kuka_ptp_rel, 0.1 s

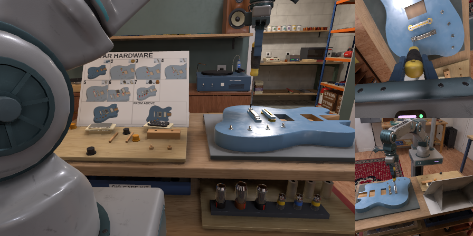R joints 32 50 -9 43 7 88 67, 606 -355 1120, 0 0 -100, -97 25 0, 31. Torso joints 547. Camera -96 -152 1134, 95 7 -31, 7 -100 -2

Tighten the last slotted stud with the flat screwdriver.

PTP_REL {A1 -0.97, A2 -0.19, A3 -2.17, A4 0.57, A5 1.49, A6 -0.16, A7 10.90}
GRIP(21.7)
